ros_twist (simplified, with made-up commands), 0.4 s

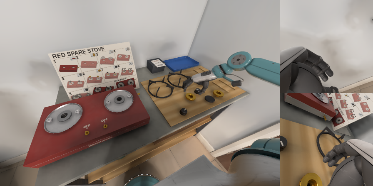R 415 -461 897, 1 1 -100, 70 72 1, 66, tips 15 7 124, 24 87 125, 7 87 125. L 544 522 1008, 0 0 -100, -95 -31 0, 22, tips 15 -28 124, 23 -65 125, 7 -65 125. Base. Head -23 46. Camera 179 -32 1276, 64 -27 -72, -39 -92 0

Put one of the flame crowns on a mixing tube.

right_twist: {linear: {x: -0.005, y: -0.017, z: -0.004}, angular: {x: 0.00, y: 0.00, z: 0.00}}
right_gripper: {position: 0.065}
right_thumb: {thumb_x: 0.000, thumb_y: 0.000, thumb_z: 0.000}
right_index: {index_x: 0.000, index_y: 0.000, index_z: 0.000}
right_middle: {middle_x: 0.000, middle_y: 0.000, middle_z: 0.000}
left_twist: {linear: {x: 0.000, y: 0.000, z: 0.000}, angular: {x: 0.00, y: 0.00, z: 0.00}}
left_gripper: {position: 0.022}
left_thumb: {thumb_x: 0.000, thumb_y: 0.000, thumb_z: 0.000}
left_index: {index_x: 0.000, index_y: 0.000, index_z: 0.000}
left_middle: {middle_x: 0.000, middle_y: 0.000, middle_z: 0.000}
cmd_vel: {linear: {x: 0.000, y: 0.000}, angular: {z: 0.000}}
head: {pan: 0.00, tilt: 0.00}
